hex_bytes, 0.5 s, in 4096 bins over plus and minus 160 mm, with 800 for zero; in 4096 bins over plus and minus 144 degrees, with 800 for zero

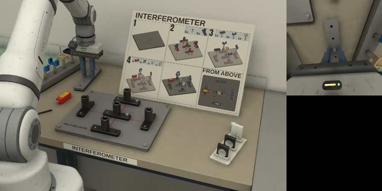R -199 639 1272, 0 100 0, -95 0 31, 23. Base. Camera 670, 1 50 87, 100 -1 0

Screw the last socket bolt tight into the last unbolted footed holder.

806807806800800800FF6800800800
